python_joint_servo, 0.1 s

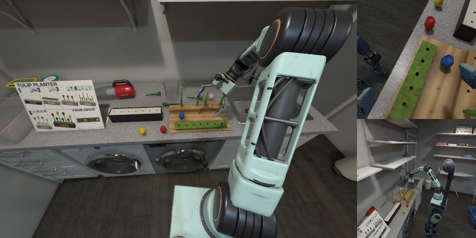R joints 11 35 0 89 27 80 21, 494 39 176, -25 51 -82, 70 68 21, 138. Torso joints 430. Base. Camera -3 142 652, 64 6 -77, 9 -100 0
arm.servo_j([0.193, 0.604, -0.001, 1.555, 0.479, 1.396, 0.362])
arm.gripper.move(0.138)
torso.move(0.430)
base.move(0.000, 0.000, 0.000)

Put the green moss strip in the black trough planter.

arm.servo_j([0.326, 0.689, 0.068, 1.568, 0.528, 1.374, 0.457])
torso.move(0.429)
